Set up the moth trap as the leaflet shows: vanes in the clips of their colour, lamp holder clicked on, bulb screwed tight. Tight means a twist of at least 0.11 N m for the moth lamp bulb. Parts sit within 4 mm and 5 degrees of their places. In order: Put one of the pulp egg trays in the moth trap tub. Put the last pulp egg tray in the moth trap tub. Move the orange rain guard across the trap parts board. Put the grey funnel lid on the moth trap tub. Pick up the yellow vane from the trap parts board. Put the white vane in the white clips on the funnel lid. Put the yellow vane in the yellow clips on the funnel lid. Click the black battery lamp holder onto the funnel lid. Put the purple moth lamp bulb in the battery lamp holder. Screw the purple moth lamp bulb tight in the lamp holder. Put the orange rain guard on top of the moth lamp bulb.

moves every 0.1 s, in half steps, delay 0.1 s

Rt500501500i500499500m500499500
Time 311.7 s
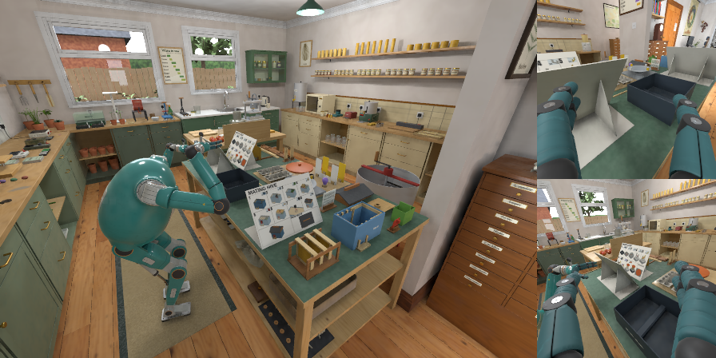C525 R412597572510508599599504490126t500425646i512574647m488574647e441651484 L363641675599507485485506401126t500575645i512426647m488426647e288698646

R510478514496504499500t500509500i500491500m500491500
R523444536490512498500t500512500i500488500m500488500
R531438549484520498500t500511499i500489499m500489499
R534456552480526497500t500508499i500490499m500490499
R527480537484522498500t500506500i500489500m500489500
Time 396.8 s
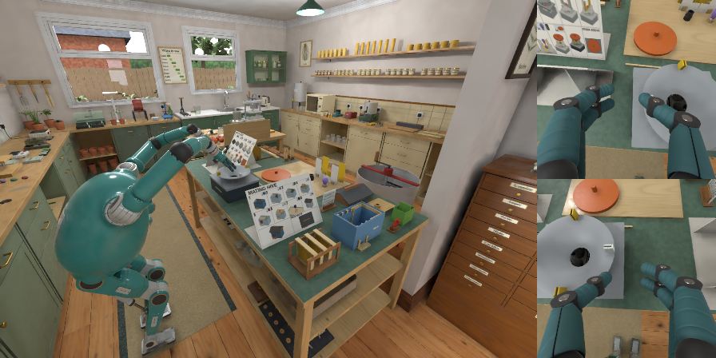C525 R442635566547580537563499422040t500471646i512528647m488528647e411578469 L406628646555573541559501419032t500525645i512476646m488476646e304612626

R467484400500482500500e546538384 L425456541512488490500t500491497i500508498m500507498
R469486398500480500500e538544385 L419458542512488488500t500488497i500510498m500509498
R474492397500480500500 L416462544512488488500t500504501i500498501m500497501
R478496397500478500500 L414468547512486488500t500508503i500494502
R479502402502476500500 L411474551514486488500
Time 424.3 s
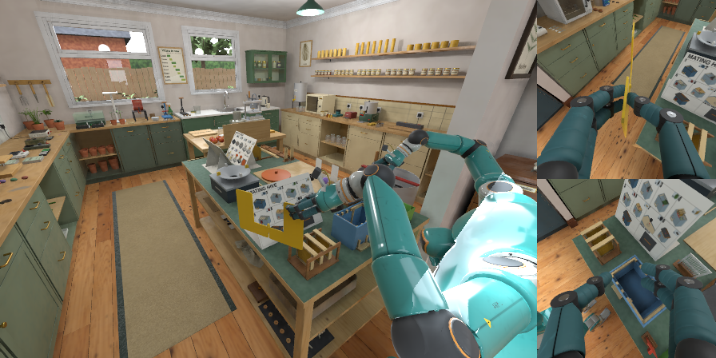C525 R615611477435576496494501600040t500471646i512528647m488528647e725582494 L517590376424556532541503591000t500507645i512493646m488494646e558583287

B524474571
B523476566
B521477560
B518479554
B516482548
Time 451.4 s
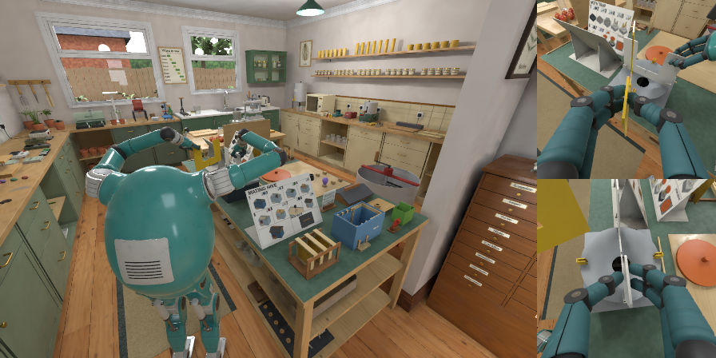C525 R451627596472576558585491552010t500486645i512513646m488513646e513596505 L395604570533556576591503458000t500507645i512494645m488494646e305596527

hold
Rt500498500i500501500m500501500
R500484500t500494500i500506500m500506500
R500462500498500500500t500494500
R500444498
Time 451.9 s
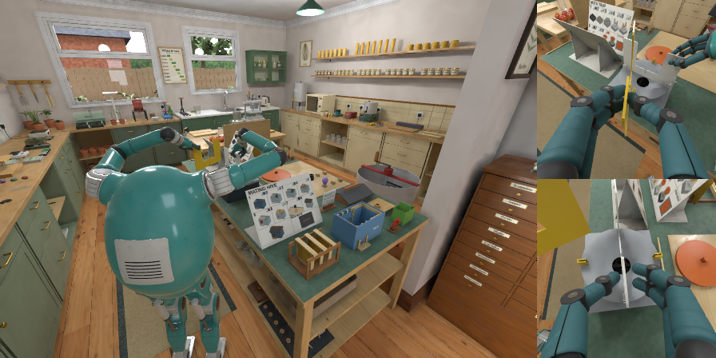C525 R451623596472577558585491552021t500480645i512518647m488518646e513594505 L395604570533556576591503458000t500507645i512494645m488494646e305596527

R500440498
R500454500m500501500
R500478500
R500496500
hold
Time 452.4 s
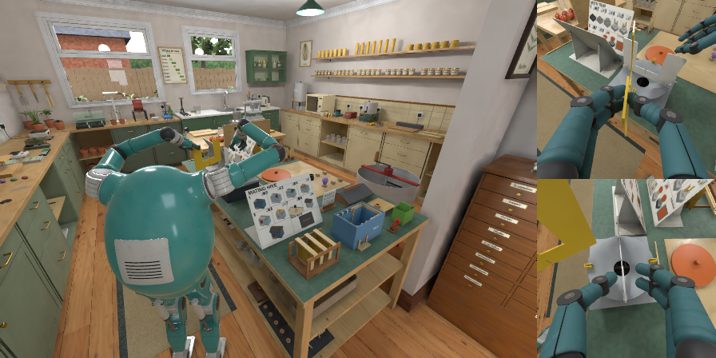C525 R451614596472577557585492552024t500479645i512520647m488520646e511591506 L395604570533556576591503458000t500507645i512494645m488494646e305596526

hold
R514496502502502502500 L505500505500504500500
R540488504503504505500 L514504514502512500500
R562482502503508505500 L529506533502520500500
R577478500503510507500 L544506557502524500500
R577476498505510507500 L552504571502524500500
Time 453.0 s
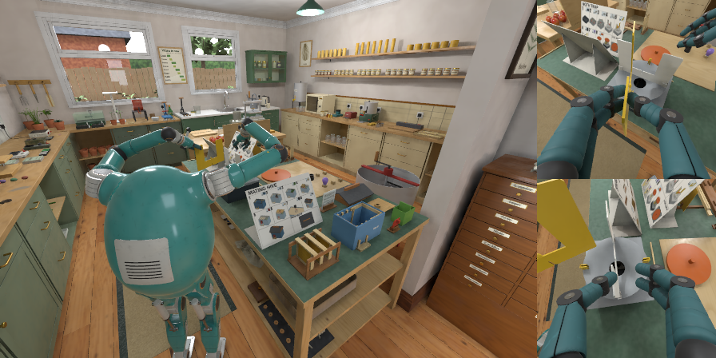C525 R460611597473575560587493549025t500479645i512520647m488520646e516590501 L400605575541556572586504448000t500507645i512494645m488494646e307598527

R574478495505510507500e527488458 L555504577502522500500
R566480492505510507500 L555504577502520500500
R569480488503510507500 L553506577502520500500
R575480485503510507500 L552510571502520500500
R582476482505512507500 L549516564502522500500
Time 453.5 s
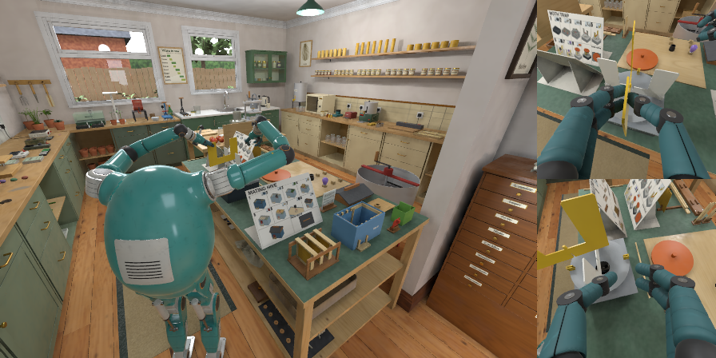C525 R480605595474571565592497540025t500479645i512520647m488520646e522588489 L415607595554556563574505432000t500507645i512494645m488494646e321599531

R573478483505510507500 L536520542502520498500
R559484487503508505500 L518518515502516498500
R536488491502506502500 L506514501
hold
hold
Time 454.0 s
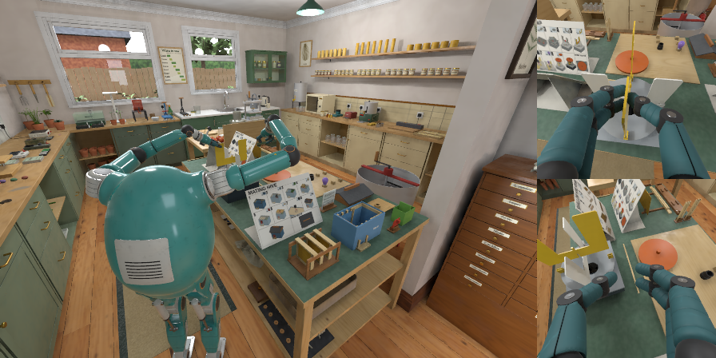C525 R495600591476568570594500533025t500479645i512520647m488520646e525586482 L422611602562556555564505423000t500507645i512494645m488494646e326601531

L500500502500502500500
R500500500
L498502500
L496512497500500498500
L494524497499502496500
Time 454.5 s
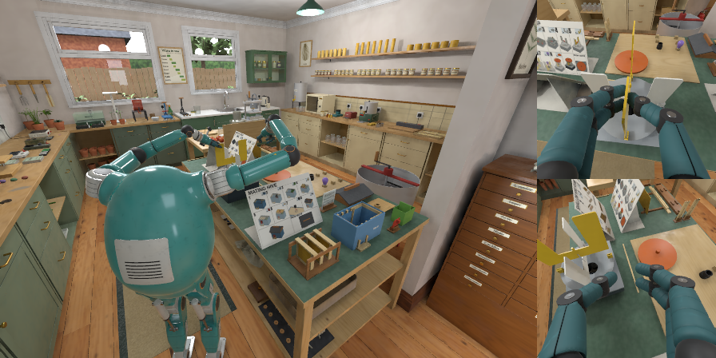C525 R495600591476568570594500533025t500479645i512520647m488520646e525586482 L422611602562556555563506423000t500507645i512494645m488494646e325602531

L494528499
L498524500
L500524500
L502522498
L500522500
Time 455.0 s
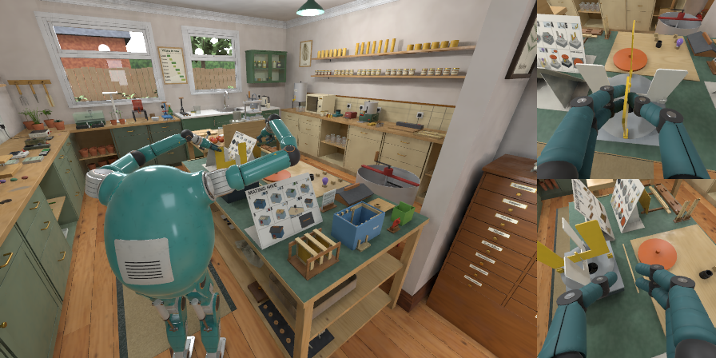C525 R495600591476568570594500533025t500479645i512520647m488520646e525586482 L421619602564555554562504422000t500507645i512494645m488494646e324607531

L500520500
L502516502
L502508502500500500500
L502506500i500525484
L502504500
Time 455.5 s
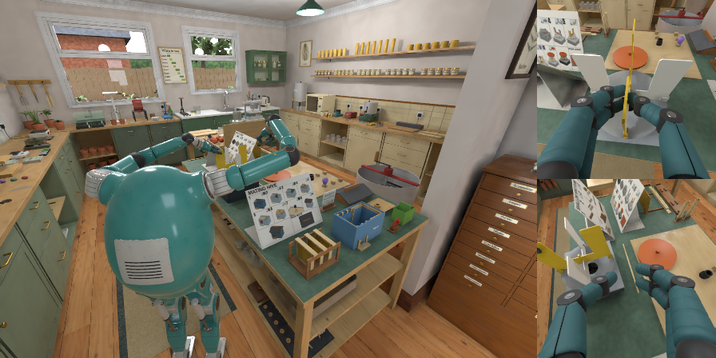C525 R495600591476568570594500533025t500479645i512520647m488520646e525586482 L421622602564555554562504422000t500507645i512494645m488494646e323609531

hold
hold
L500488500
L500478500
L500480502500498502500
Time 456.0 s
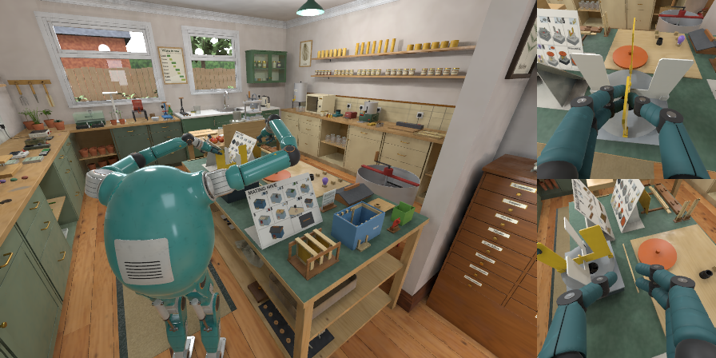C525 R495601591476568569594500533025t500479645i512520647m488520646e525586482 L421621602564555554562504422000t500507645i512494645m488494646e324607531

hold
L500506500500498500500
L500512500
L500514500
L500512500
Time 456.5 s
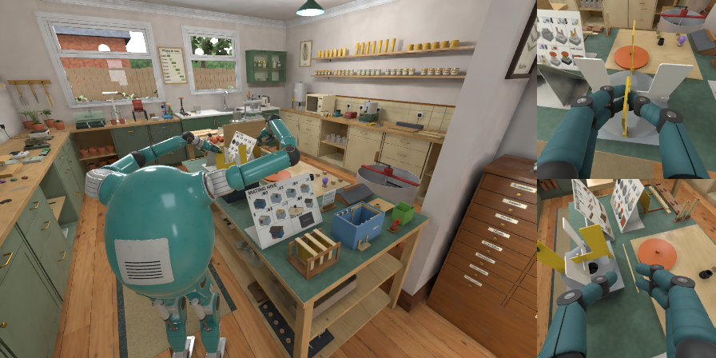C525 R495601591476568569594500533025t500479645i512520647m488520646e525586482 L421621602562556554563504423000t500507645i512494645m488494646e324608531

L500510498
hold
hold
hold
L502506502500500502500
L502516502497500504500
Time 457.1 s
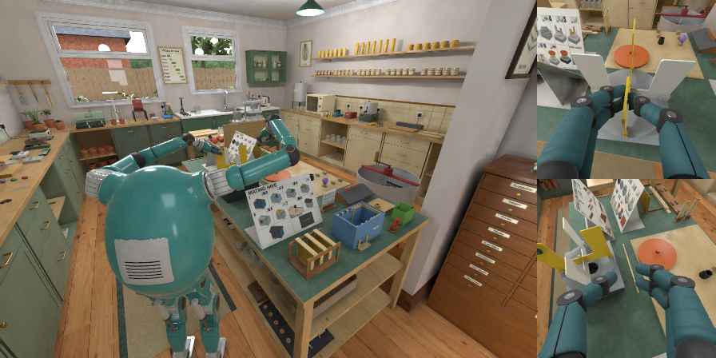C525 R495600591476568570594500533025t500479645i512520647m488520646e525586482 L421623602562556554563504423000t500507645i512494645m488494646e324608531

L502520500
L502520500
L502512500
hold
L498504500500500502500
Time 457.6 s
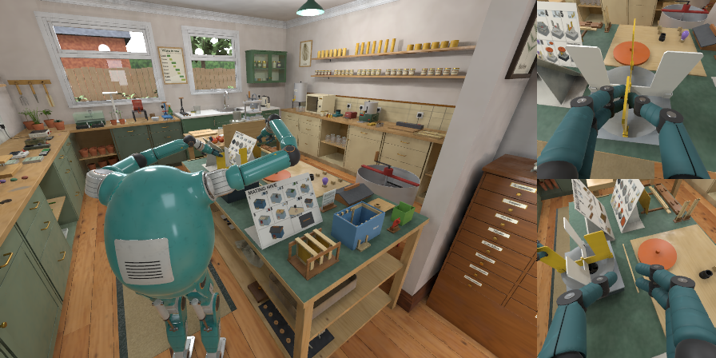C525 R495600591476568570594500533025t500479645i512520647m488520646e525586482 L422627603562557554563504423000t500507645i512494645m488494646e325610531

hold
L500500500500500500500
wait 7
Lt500472483i500524486m500525485
Lt500486493i500512494m500513494
Lt500501500i500500501m500500501
Lt500502500i500499500m500499500
Lt500502500i500497500m500497500
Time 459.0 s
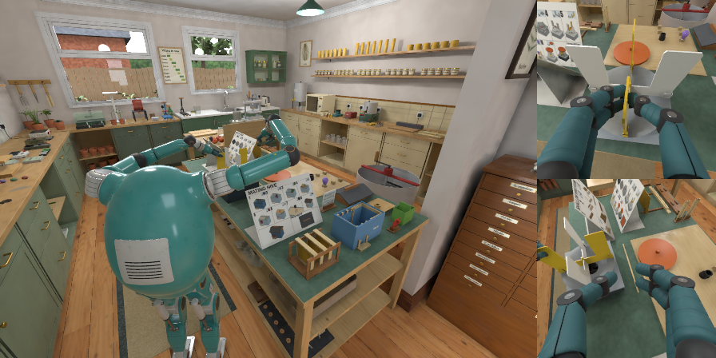C525 R495600591476568570594500533025t500479645i512520647m488520646e525586482 L422627602562557554563505423000t500509645i512493646m488493647e325610531

Lt500503499i500496499m500496499
Lt500505500i500494500m500493500
Lt500505500m500494500
Li500497501
hold
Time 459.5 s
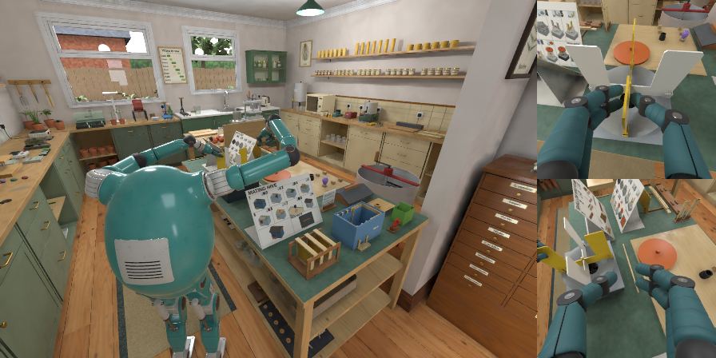C525 R495600591476568570594500533025t500479645i512520647m488520646e525586482 L422627603562557554563505423012t500515645i512487646m488486647e325610531

Lt500501501i500498501m500499500
L500488500t500506500i500494500m500494500
L500472500i500494500m500495500
R502500500 L498452500t500504500
R504500499 L494438497
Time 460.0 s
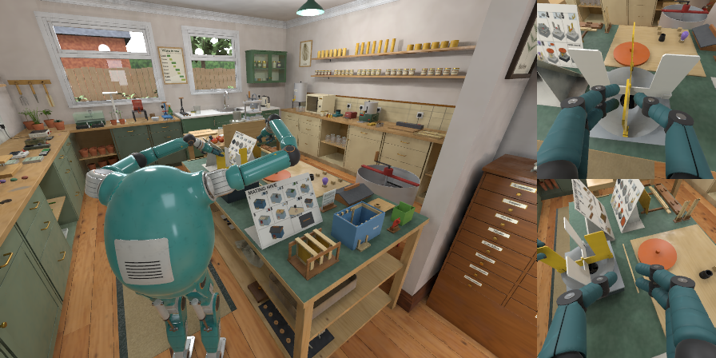C525 R495600591476568570594500533025t500479645i512520647m488520646e525586482 L422623602562557554563505423023t500521645i512481646m488481647e325606531

R520504499500508502500 L482430483500500498500
R543508499498518502500t500499500i500501500m500501500 L463430462503500496500
R563514496496526499500t500491500i500510500m500510500 L449432448503500492500
R578518494494534499500t500484500i500517500m500517500 L440434442504502490500
R586528493494536499500t500486500 L438438444506502489500
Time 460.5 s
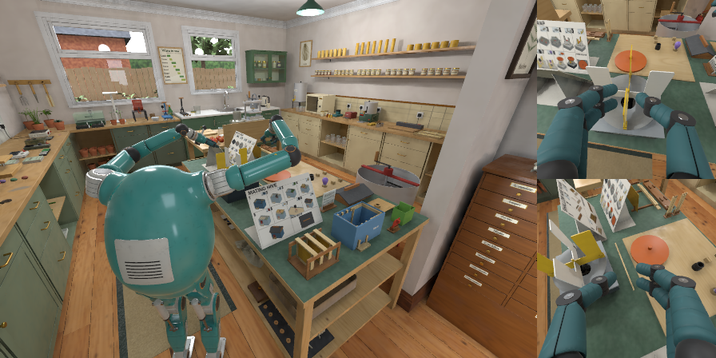C525 R506603591486569571598501518035t500473646i512525647m488525647e526585479 L413604594564554555564504423024t500521646i512480647m488480647e312599529

R588536492494538501500 L441442450506502489500
R589542490494538501500i500503500m500503500 L444446459504502488500
R587546489496538499500 L447450465506502489500
R587554487494538499500 L452456472506500489500
R587558485494538499500 L455460477506500489500
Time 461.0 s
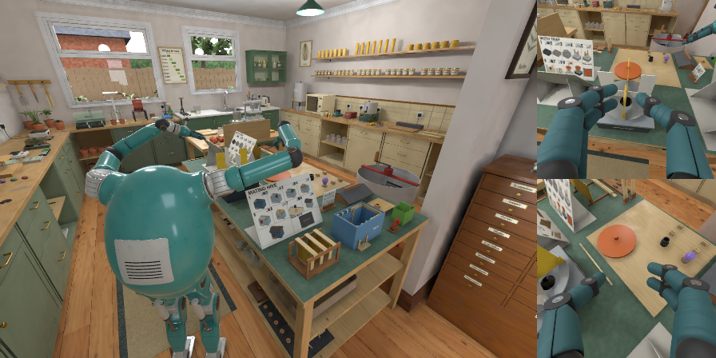C525 R530614588511573568598501483057t500462645i512537647m488537647e528586475 L398589582570543557563502422024t500521646i512480647m488480647e295598522

R577552488496534499500 L462466482504502490500
R558540491496526499500 L472476487503502492500
R533524495496516499500 L483486495
R512510498 L492496499500500498500
hold
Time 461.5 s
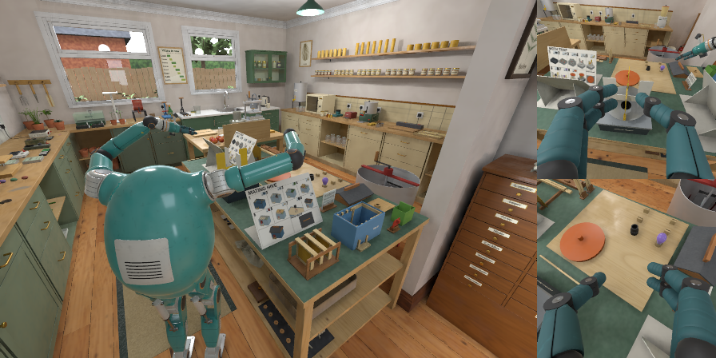C525 R546624585526575560592500460057t500462645i512537647m488537647e528588475 L390581579573537558563500422024t500521646i512480647m488480647e289598518

hold
R500500500
B504501500
B513502501
B525504501
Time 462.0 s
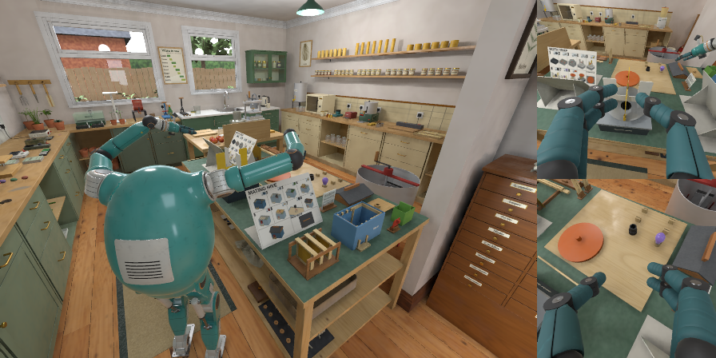C525 R546624586526575561592500460057t500462645i512537647m488537647e528588477 L389581580573536558563500422024t500521646i512480647m488480647e288598520

B537506502
B548507502
B555509503
B560510503
B562510503
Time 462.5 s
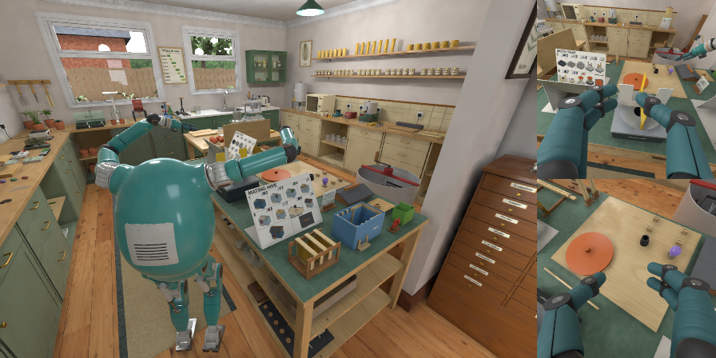C525 R540624615526575561592500461057t500462645i512537647m488537647e522588505 L383581607572536559564499423024t500521646i512480647m488480647e283599546

B562510503
B558509503
B553508503
B545507502
B534505501
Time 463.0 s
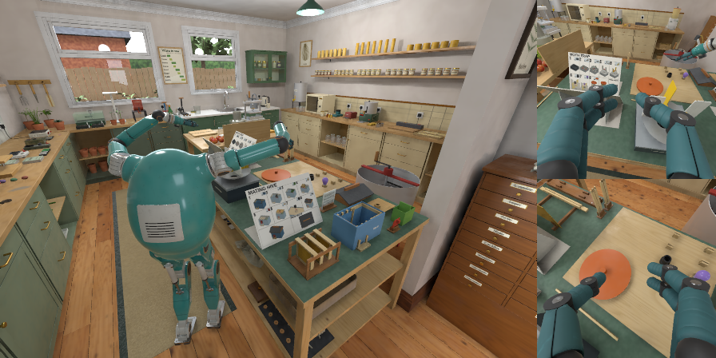C525 R533624645525575561592500462057t500462645i512537647m488537647e517588532 L376582636572536560564499423024t500521646i512480647m488480647e277598570

B522504501
L503496492 B510502501
hold
hold
hold
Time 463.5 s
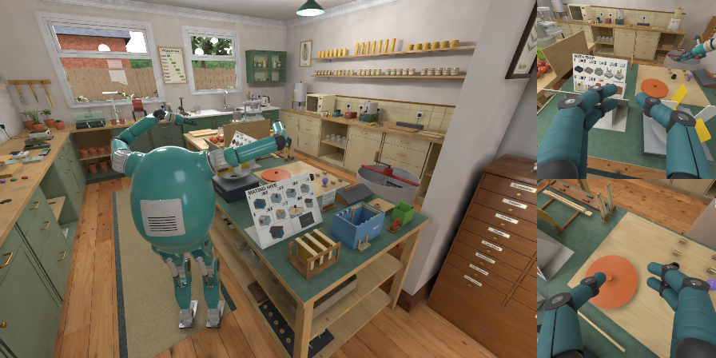C525 R531624653525575561593500462057t500462645i512537647m488537647e515588543 L375581643571536560564499423024t500521646i512480647m488480647e275598580

hold
hold
hold
hold
R500500500 L500500500
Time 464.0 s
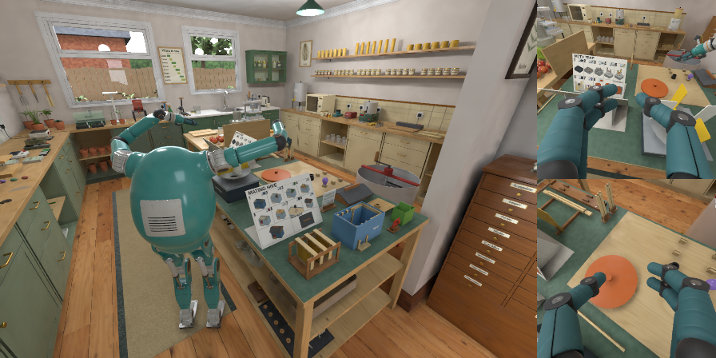C525 R531624653525575561593500462057t500462645i512537647m488537647e515588543 L375581643571536560564499424024t500521646i512480647m488480647e275598580

R500516502498500500500e501512504 L499516506498500500500e499514506
R499540504496500499500e503528509 L498540510496500499500e497536520
R499560504e505538509 L500558510496500499500e495558532
R499558504498500500500e504534503 L501558506498500500500e495564534
R500544500e500520498 L500546498e496560528
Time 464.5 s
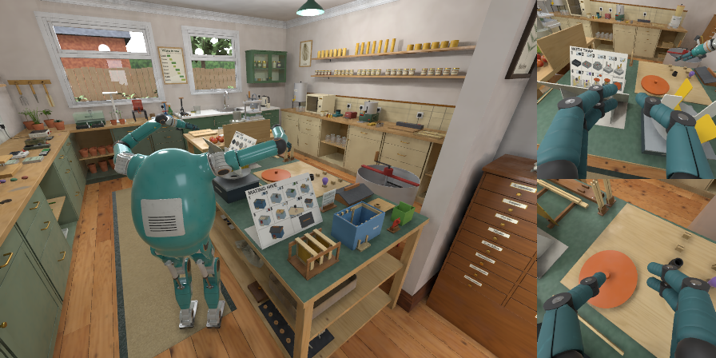C525 R531637654526577559592498462057t500462645i512537647m488537647e516595544 L375594646571538559564497424024t500521646i512480647m488480647e274610586

R500534498e497510495 L499536494e496552524
R500530498502500500500e493504495 L499532494502500500500e499548522
R500528500e489500494 L501530496e501544520
R500526500504500501500e484494496 L501526494502500500500e501540518
R498522498e483494495 L501520494502500500500e503538519
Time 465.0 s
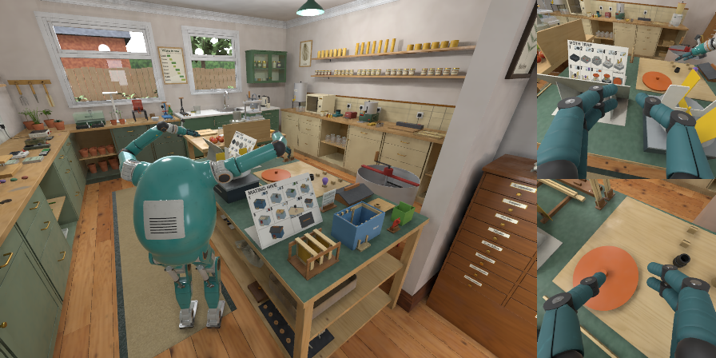C525 R531646653526576560592499462057t500462645i512537647m488537647e513596544 L375603644571537559565498424024t500521646i512480647m488480647e274623592

R498504498504500501500e483496495 L501510494504500501500e505530517
R500498498 L501498494
R502496498
L500498500
hold
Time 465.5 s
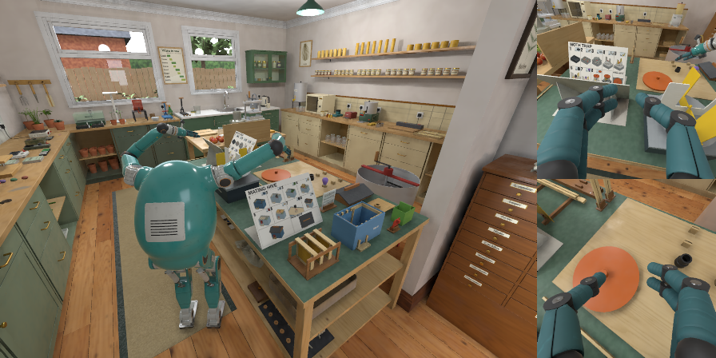C525 R531646653525575561592500462057t500462645i512537647m488537647e511595543 L375603643571536560565500424024t500521646i512480647m488480647e275626594

hold
R527514496502504498500
R558526493507508497500
R582536493509512495500
R594544494509514495500
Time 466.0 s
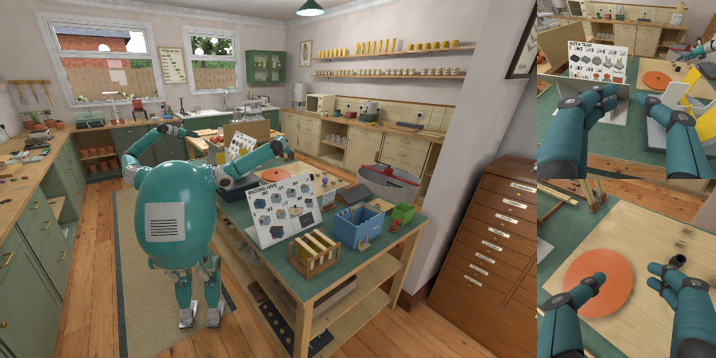C525 R542651652530572562590500457057t500462645i512537647m488537647e511596543 L375603643571536560565499424024t500521646i512480647m488480647e275626594

R598550497509514495500
R595552499509514495500
R595556501507514495500
R595560503507512495500
R592564504507512495500
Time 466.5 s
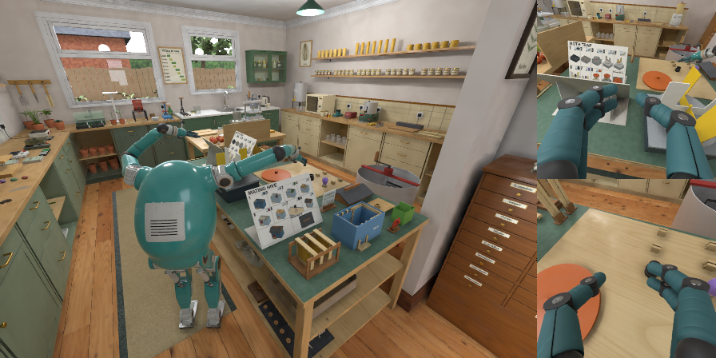C525 R568665652540566563584500446057t500462645i512537647m488537647e515609548 L375604643571536560565499424024t500521646i512480647m488480647e275626594

R587562503507512495500
R568554503505508497500
R548538503502506498500
R526520502502504498500
hold
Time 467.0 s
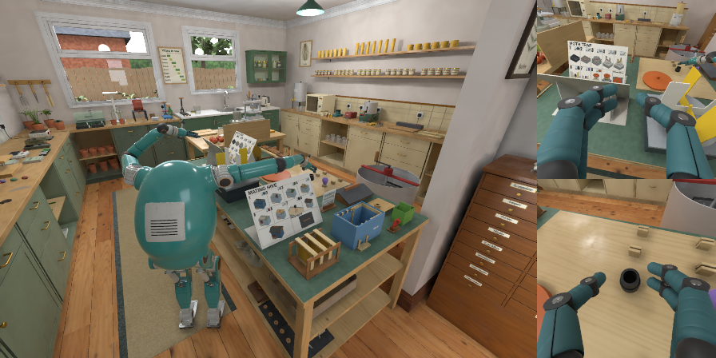C525 R584677653545563563581501441057t500462645i512537647m488537647e516626555 L375604643571536560565499424024t500521646i512480647m488480647e275626594

hold
R500500500
R500504502t500504500i500496500m500496500
R503526507t500505500i500495500m500495500
R509546509t500503500i500498500m500498500
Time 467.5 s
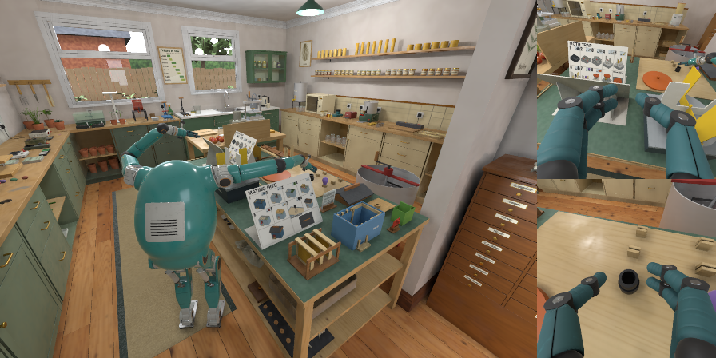C525 R585679653546563563580501441052t500465645i512534647m488534647e516628556 L375604643571536560565499424024t500521646i512480647m488480647e275626594

R508548511t500508499i500494499m500494499
R506538511500502500500t500503500i500498500m500498500
R505532507t500507499i500494499m500494499
R503528507t500497500i500501500m500501500
R503518505
